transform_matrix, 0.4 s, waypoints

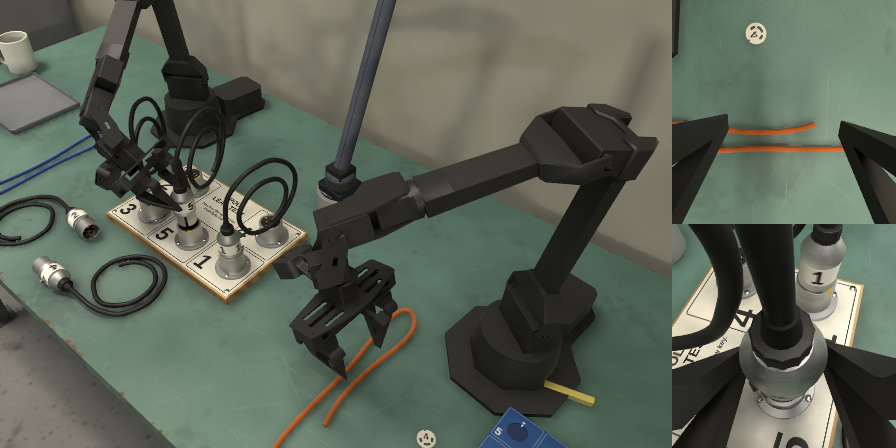R 301 -108 118, -32 62 -72, 87 49 3, 40. L 315 367 157, -2 24 -97, 100 6 -1, 66. Camera 633 660 794, -50 -53 -68, -73 68 1
right matrix: -0.366 0.873 -0.322 0.301 0.617 0.487 0.618 -0.108 0.696 0.027 -0.717 0.118; gripper: 0.040
left matrix: -0.057 0.998 -0.021 0.315 0.969 0.060 0.241 0.367 0.242 -0.006 -0.970 0.157; gripper: 0.066

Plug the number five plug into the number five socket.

right matrix: -0.365 0.872 -0.327 0.301 0.616 0.489 0.618 -0.108 0.698 0.024 -0.715 0.116; gripper: 0.035
left matrix: -0.057 0.998 -0.026 0.315 0.967 0.061 0.248 0.367 0.249 -0.011 -0.968 0.157
